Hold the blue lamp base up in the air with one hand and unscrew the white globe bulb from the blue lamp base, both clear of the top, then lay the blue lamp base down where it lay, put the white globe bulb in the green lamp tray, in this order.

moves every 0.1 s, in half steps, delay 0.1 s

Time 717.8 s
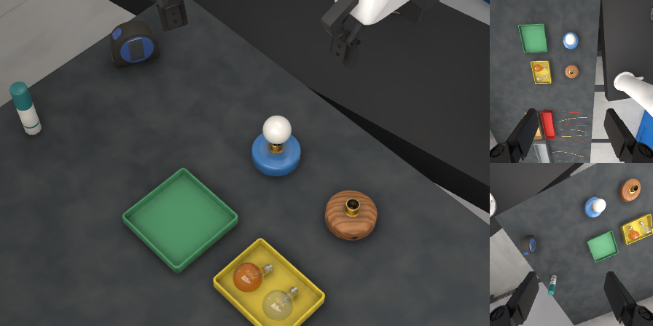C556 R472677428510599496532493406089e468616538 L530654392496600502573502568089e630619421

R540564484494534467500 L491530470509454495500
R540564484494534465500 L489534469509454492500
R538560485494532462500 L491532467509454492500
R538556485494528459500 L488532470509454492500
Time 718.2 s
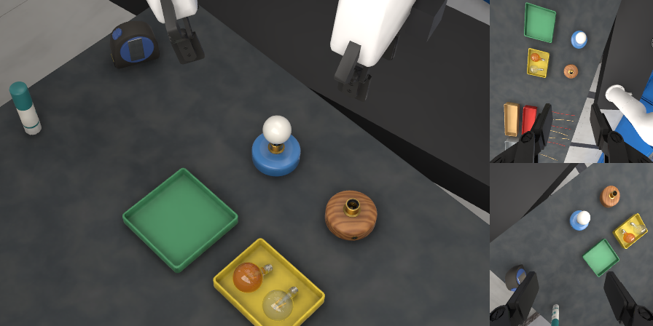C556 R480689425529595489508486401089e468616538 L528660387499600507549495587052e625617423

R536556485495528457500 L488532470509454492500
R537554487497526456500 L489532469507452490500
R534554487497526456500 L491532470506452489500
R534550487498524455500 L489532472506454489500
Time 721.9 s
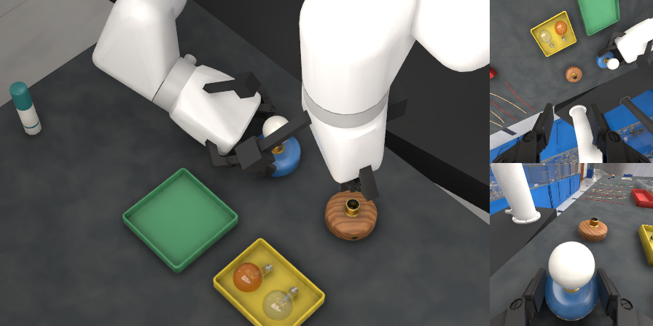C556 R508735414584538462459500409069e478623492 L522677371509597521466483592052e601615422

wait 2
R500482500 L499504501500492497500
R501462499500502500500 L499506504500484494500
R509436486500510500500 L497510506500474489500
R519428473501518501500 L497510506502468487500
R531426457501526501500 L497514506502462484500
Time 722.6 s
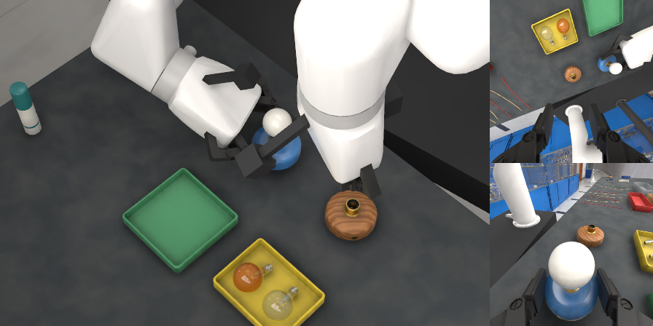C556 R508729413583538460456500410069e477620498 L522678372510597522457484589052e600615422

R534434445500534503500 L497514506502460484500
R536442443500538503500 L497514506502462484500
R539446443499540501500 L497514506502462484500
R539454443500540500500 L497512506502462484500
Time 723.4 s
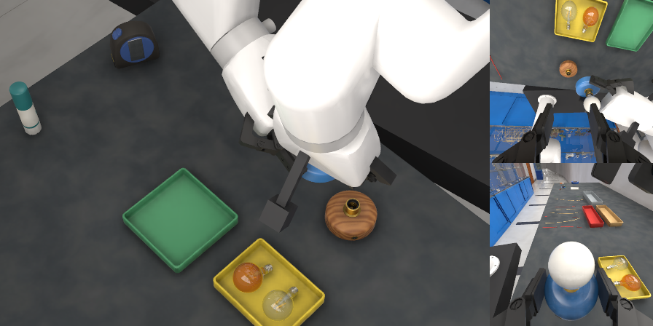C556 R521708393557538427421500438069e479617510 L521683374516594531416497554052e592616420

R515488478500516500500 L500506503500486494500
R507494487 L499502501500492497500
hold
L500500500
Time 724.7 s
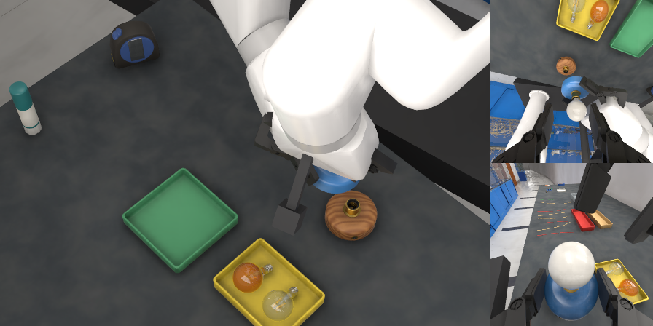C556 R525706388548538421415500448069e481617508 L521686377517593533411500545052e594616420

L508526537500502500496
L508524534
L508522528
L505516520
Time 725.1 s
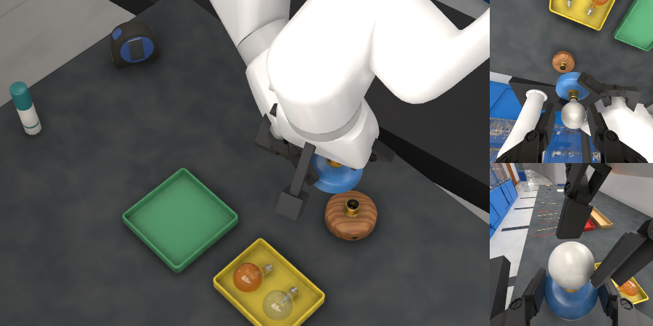C556 R525706388548538421415500448069e481617508 L523692385518593533411500546048e598615422

L503510514
L500504508
hold
hold
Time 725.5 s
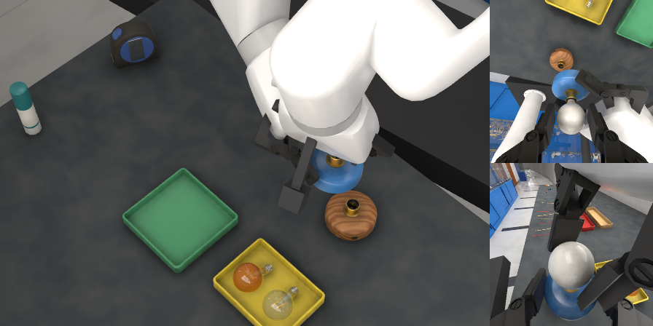C556 R525706388548538421415500448069e481617508 L523694388518593533411500546048e600615422

L500500497500500500487
hold
hold
hold
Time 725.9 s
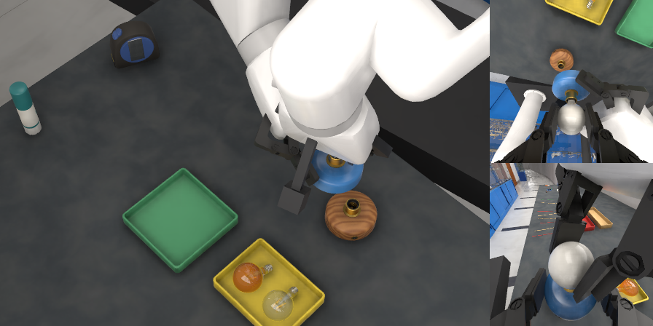C556 R525706388548538421415500448069e481617508 L523694388518593533411500546039e600615422

L500500500
L500500500500500500495
hold
hold
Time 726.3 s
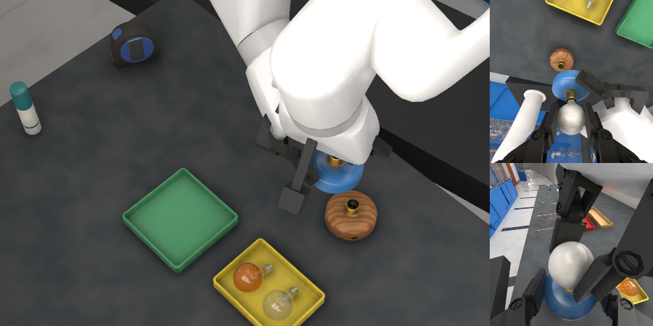C556 R525706388548538421415500448069e481617508 L523694388518593533411500546038e600615422

L501500501500484500500
L503500500500464500500
L504500499500438500500
L504500499500422500500e562500501
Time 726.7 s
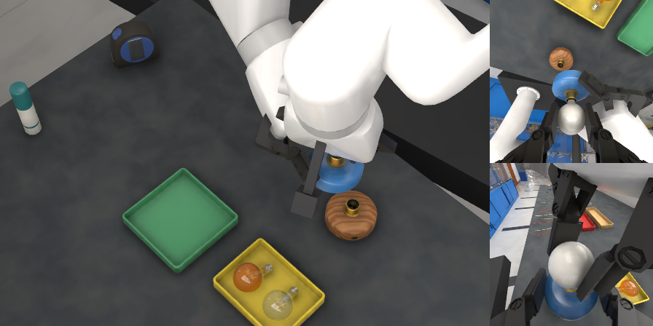C556 R525706388548538421415500448069e481617508 L524694388512593535405500532038e602615423

L506498500500410500500e578502506
L506498500500410500500
R500500500500502500500 L506500500500410500500
L507500502500410500500
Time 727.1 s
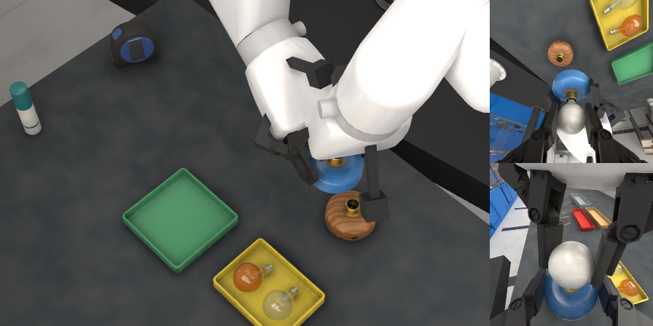C556 R525706388548538421415500448069e481617508 L524694388490593536404500473038e615615424

L506500503499410501500
L504500501499412501500
L503500503500412500500
L503500503501410501500
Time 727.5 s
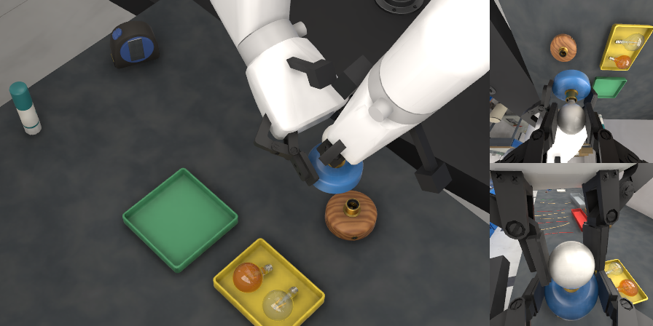C556 R525706388548538421415500448069e481617508 L525694388471593523437500422038e629618431

L504500504500410500500
L501500504500412500500e530522560
L501500504500426500500
L500500503500444500500
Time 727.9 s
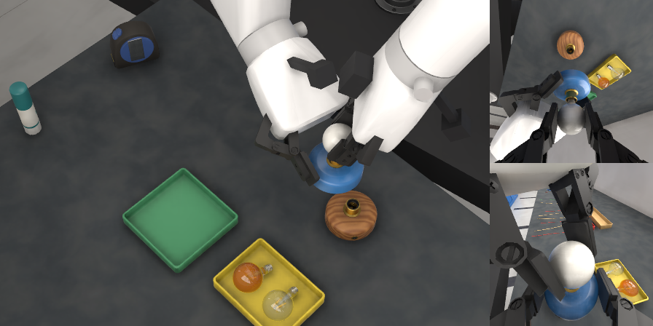C556 R525706388548538421414500448069e481617508 L526694389463593503492500400038e637622443

L500500503500466500500
L499500501500482500510
hold
hold
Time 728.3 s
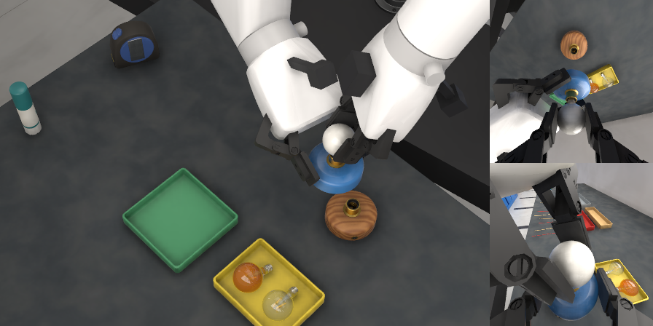C556 R525706388548538421414500448069e481617508 L526694389463593495514500401042e637624449

hold
L500500500500504500500
L501500499500522500500
L503500494500548500500
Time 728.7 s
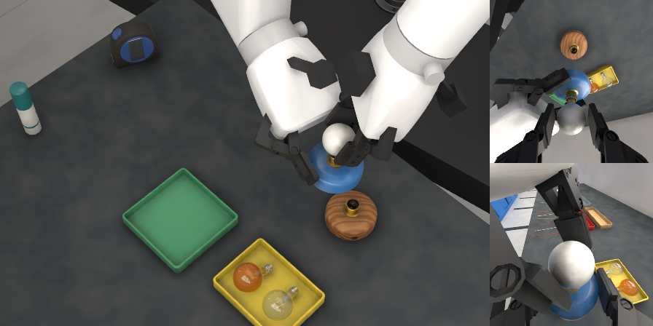C556 R525706388548538421414500448069e481617508 L526694389463593496513500401048e637624449

L502500493500576500500
L499500493500596500500
L497500494500606500500e463474422
L497500494500610500500e446474424
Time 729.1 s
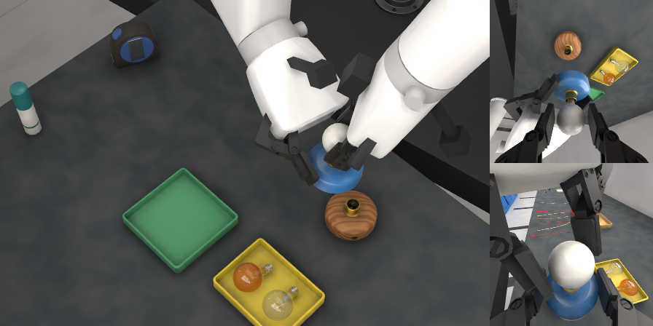C556 R525706388548538421414500448069e481617508 L526694388465593515460500408048e636621439

L496500496500610500500e431476434
L494500497500610500500
L493500498501610499500
L494500500501610499500
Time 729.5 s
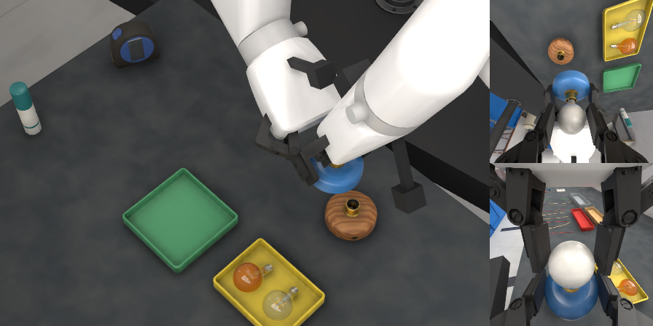C556 R525706388548538421414500448069e481617508 L525694387481593532412499452048e623617426

L493500501501608499500
L494500500500604500500
L494500503499586499500
L496500504500564500486
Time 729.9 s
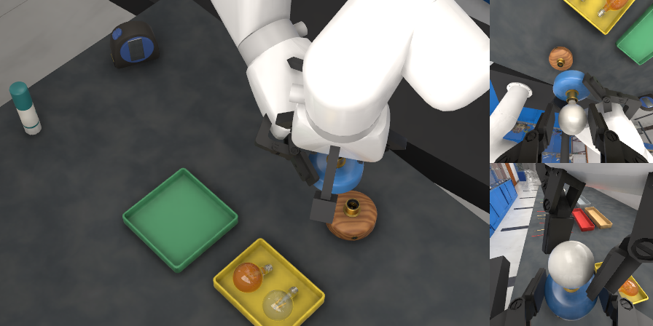C556 R525706388548538421414500448069e481617508 L524694387511593536405499532048e606615422

L497500503501534499500
hold
hold
L500500500500496500500
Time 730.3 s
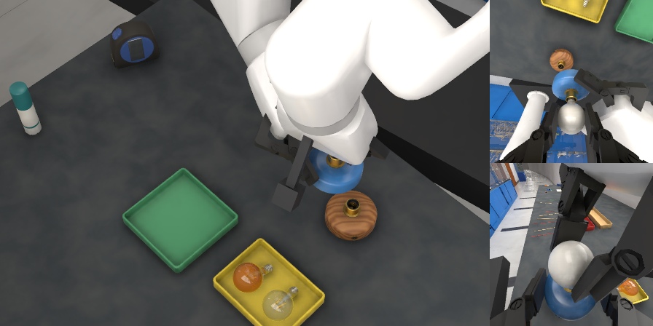C556 R525706388548538421414500448069e481617508 L523694388519593533414500551038e600615422

L501500499500482500495
L501500499500462500500
L504500499500436500500
L504500499500418500500
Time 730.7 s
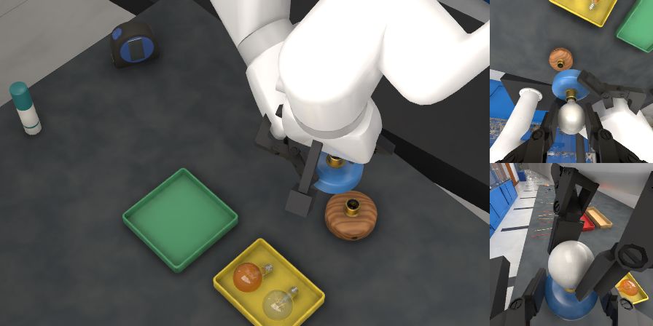C556 R525706388548538421414500448069e481617508 L523694388513593535407500536038e602615422

L506498500500408500500
L506500500500406500500e583506511
L507500502500406500500e586510517
L507500502500406500500e583514526
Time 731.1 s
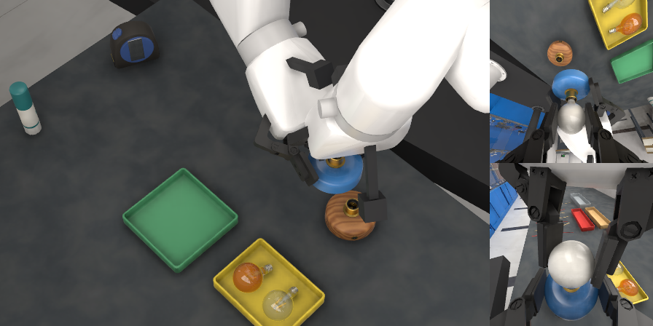C556 R525706388548538421414500448069e481617508 L524694388490593536403500474038e615615424

L506500503500406500500e574518537
L504500501500406500500e568520545
L503500503500406500500
L503500503500406500500
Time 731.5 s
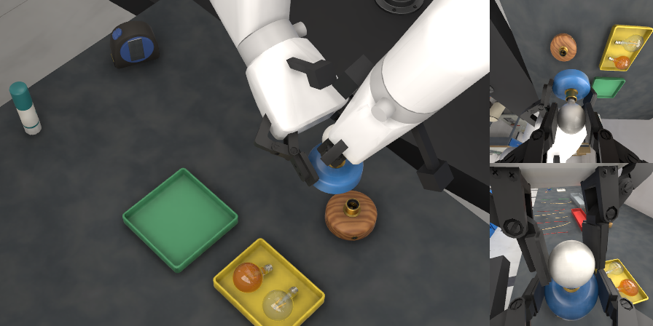C556 R525706388548538421415500448069e481617508 L525694388470593523439500421038e630618430

L503500506500408500500
L501500504500410500500
L501500504500424500500
L500500503500444500500
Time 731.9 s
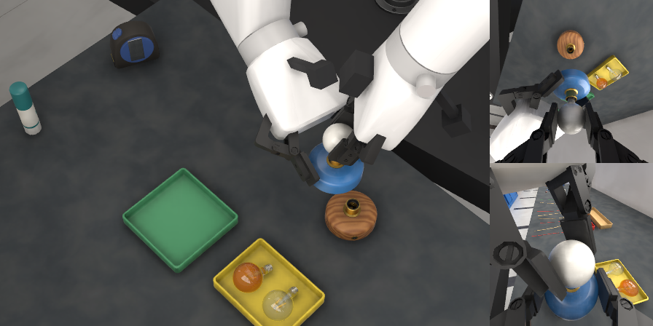C556 R525706388548538421414500448069e481617508 L526693389463593501497500400038e637623443

L499500501500470500500
L499502501500488500500
hold
hold
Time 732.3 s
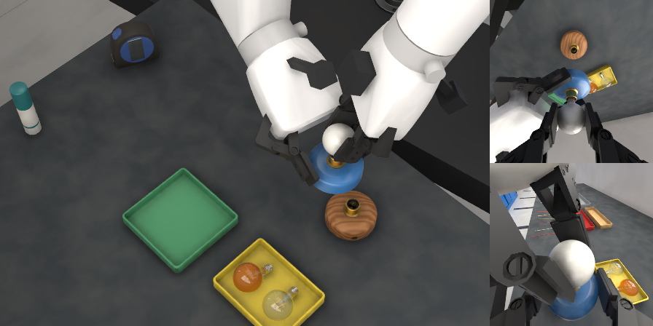C556 R525706388548538421414500448069e481617508 L526694389463593494516500401038e637624449

L500500500500500500510
hold
hold
hold
L500500500500504500500e504500490
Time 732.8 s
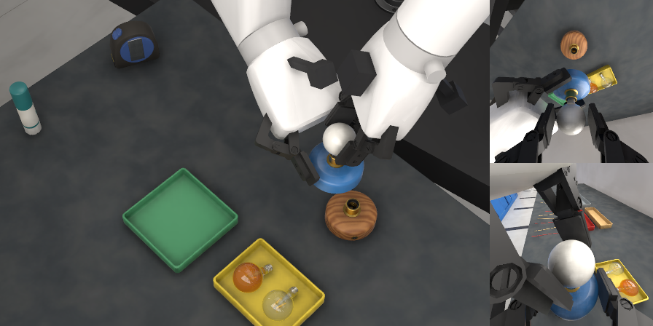C556 R525706388548538421414500448069e481617508 L526694389463593494516500401048e637624449

L500500497500524500500
L503500494500548500500
L502500493500578500500
L500500494500598500500
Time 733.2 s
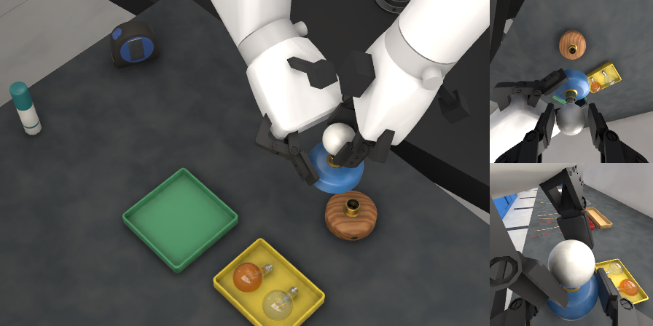C556 R525706388548538421414500448069e481617508 L526694389463593500501500400048e638624445

L496500493500610500500
L496498496500612500500e445474423
L496500496501612499500
L494500497501612499500
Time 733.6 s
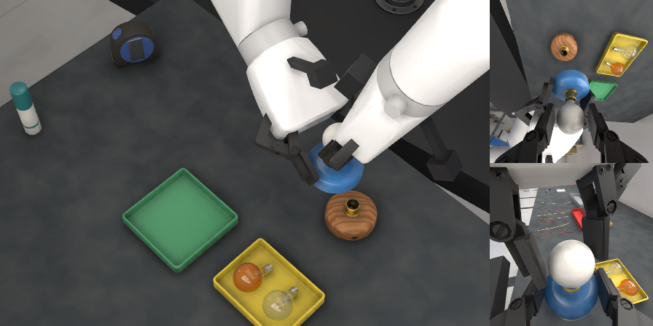C556 R525706388548538421414500448069e481617508 L525693388471593524435499424048e631619431

L493500498501612499500
L493500501500612500500
L494500500500612500500
L493500501501608499500
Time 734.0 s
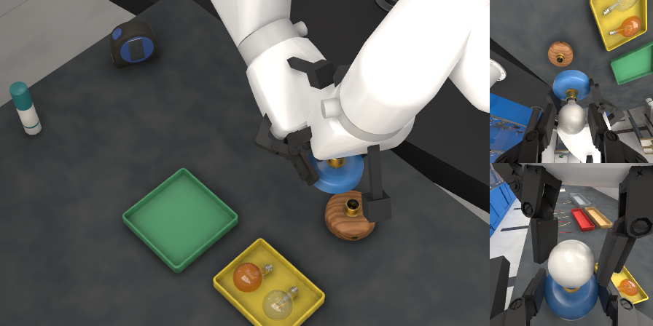C556 R525706388548538421414500448069e481617508 L525694387496593537401500489048e614615423

L493500501501588499500
L496500504501564499486
L499500501500534500500
hold
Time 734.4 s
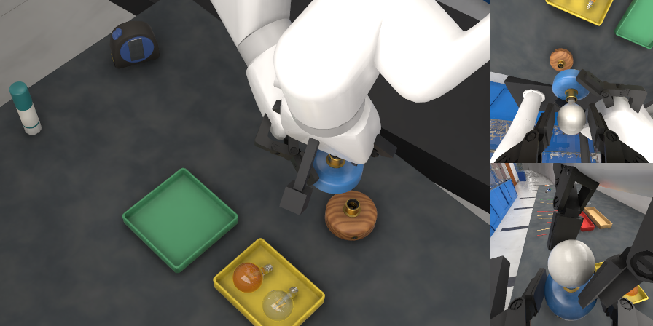C556 R525706388548538421414500448069e481617508 L523693388518593533413499549048e601615422

hold
L500500500499496499500
L501500501499482499495
L503500500500462500500
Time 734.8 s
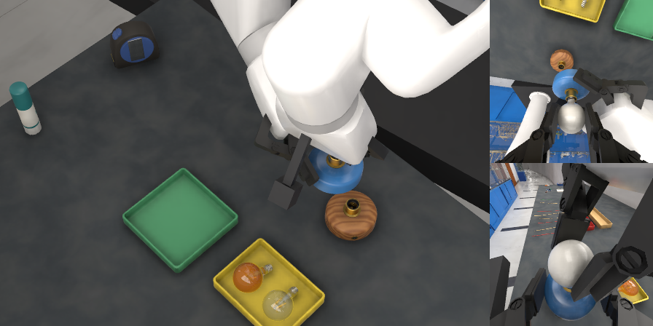C556 R525706388548538421414500448069e481617508 L523693388520593532415500553038e600615422

L504500499500436500500
R500498500500500500500 L504500499500418500500
R500498500 L506500500500410500500
L506500500500406500500e583506509
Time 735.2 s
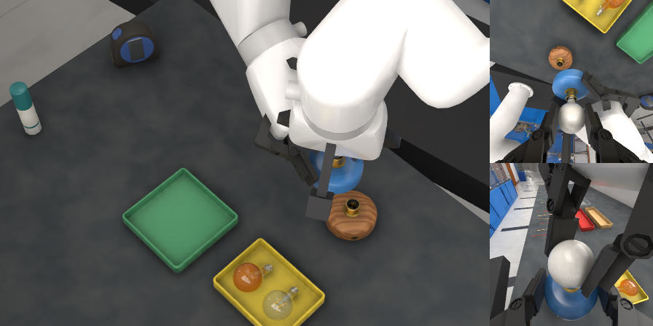C556 R525706388548538421414500448069e481617508 L524693387507593537402500518038e606615422

L506500500500406500500
L507502502501406501500
L506502503501406501500
L506500503500406500500
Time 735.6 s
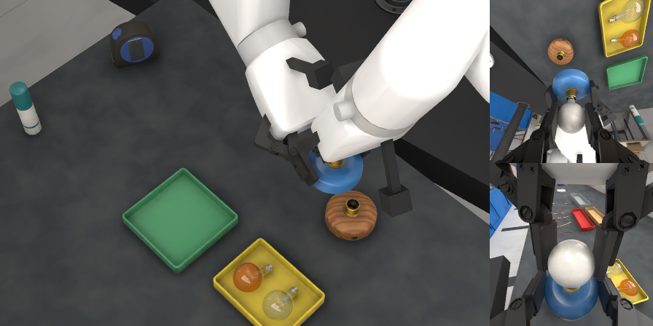C556 R524706388548538421415500448069e481617508 L525693388483593533411500455038e623616425

L503500503500406500500
L504502504500408500500e551524553
L503502503500406500500e540524559
L501502504500410500500e526522561
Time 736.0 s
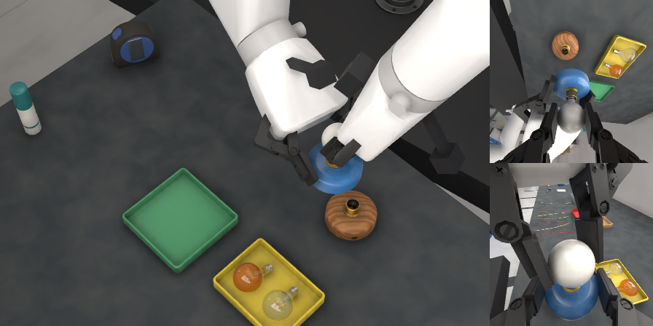C556 R525706388548538421415500448069e481617508 L525693388466593516456500410038e635621435

L501502504500424500500
L500502503500442500500
L500502503500462500500
L499502501500480500510
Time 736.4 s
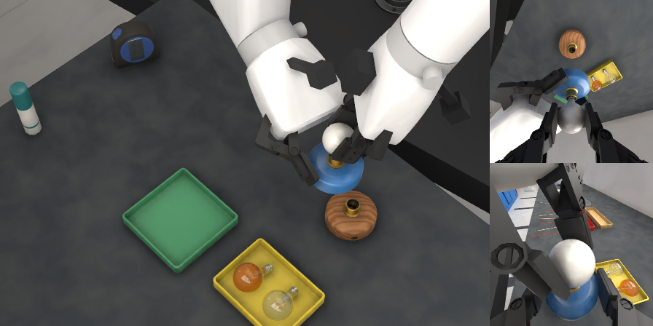C556 R525706388548538421415500448069e481617508 L526693389462592497508500400038e639624446

hold
hold
hold
L500500500500504500500
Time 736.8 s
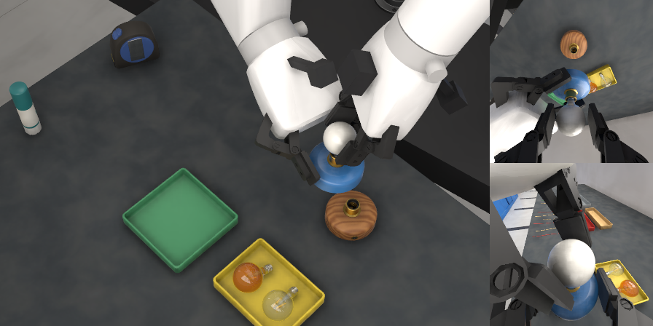C556 R525706388548538421415500448069e481617508 L526693389462592494517500401048e638625449

L501500499501524499500
L501500496501550499500
L500500492500578500500
L499500493500598500500e482478423
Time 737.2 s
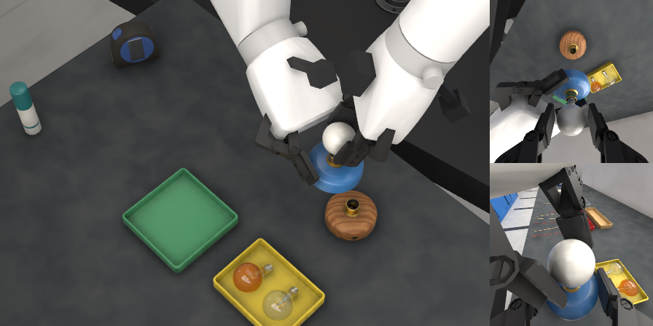C556 R525706388548538421414500448069e481617508 L526693389463593500501500400048e638624445

L499500493500608500500
L497498494500612500500
L494498497500612500500
L494498497500612500500
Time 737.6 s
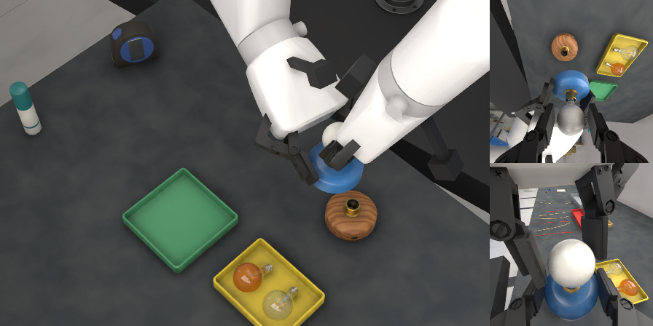C556 R525706388548538421414500448069e481617508 L526693388471593524436500423048e632619431

L493500498501612499500
L493500498501612499500
L493500501501612499500
L494500503500608500500
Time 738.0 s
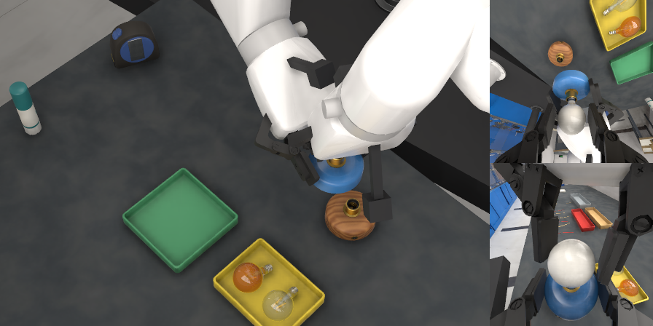C556 R525706388548538421414500448069e481617508 L524693387496593537401500490048e614615423

L494500503500590500500
L496502504499564499486
L497500503499534499500
hold
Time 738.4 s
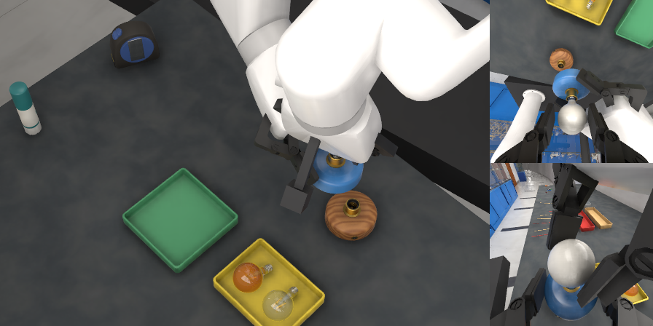C556 R525706388548538421414500448069e481617508 L524693388518593533413499549048e601615422

hold
L501500499500496500500
L501500499500480500500
L501500499500460500495
